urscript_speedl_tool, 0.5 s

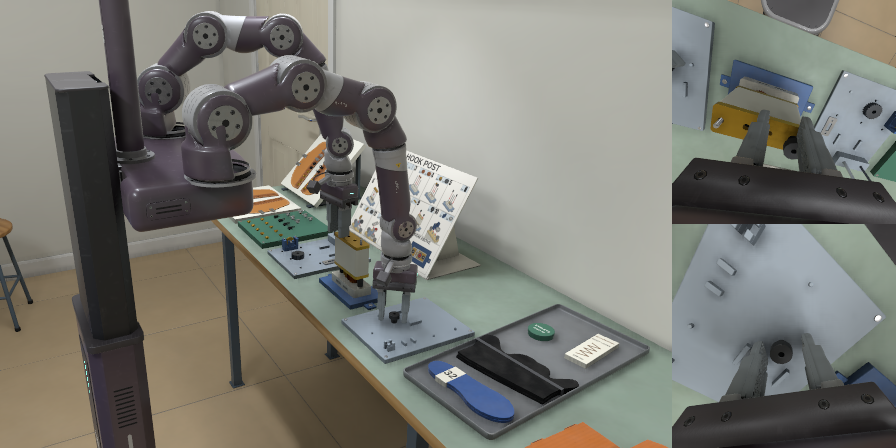R 135 711 1260, -1 100 0, -98 -1 20, 42. L 9 575 1446, 0 100 0, -59 -1 81, 35. Base. Camera 742, 0 36 93, 100 -1 0

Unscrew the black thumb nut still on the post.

speedl(in_tool([0.002, -0.002, 0.001, 0.00, 0.00, 0.00]), a=5) # right
rq_move(141) # right
speedl(in_tool([-0.045, -0.034, 0.000, 0.00, 0.00, 0.00]), a=5) # left
rq_move(161) # left
set_base([0.000, 0.000, 0.000])
